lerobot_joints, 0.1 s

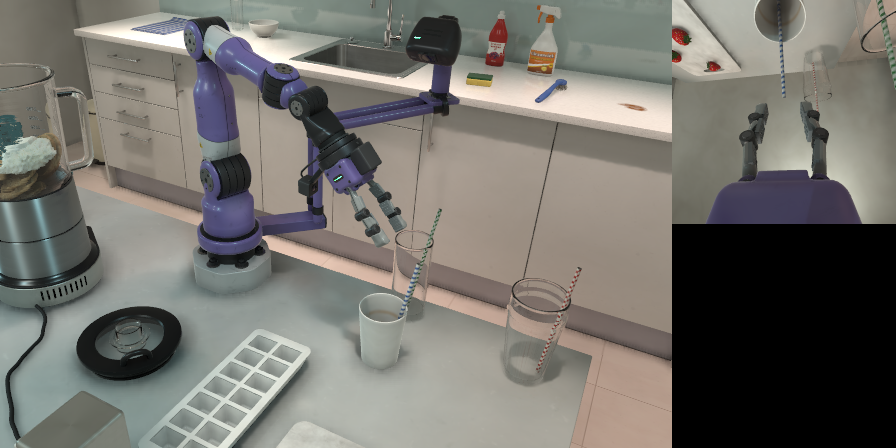R joints -25 -12 118 -13 33 -5, 299 193 237, 50 43 -75, -65 76 1, 40. Camera 964 -86 649, -83 25 -49, 28 96 2
{"j1.pos": -24.7, "j2.pos": -12.3, "j3.pos": 118.4, "j4.pos": -12.9, "j5.pos": 33.1, "j6.pos": -5.0, "grip.pos": 49}

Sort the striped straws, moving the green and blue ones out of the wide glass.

{"j1.pos": -23.5, "j2.pos": -15.8, "j3.pos": 117.4, "j4.pos": -14.7, "j5.pos": 37.7, "j6.pos": -4.0, "grip.pos": 49}
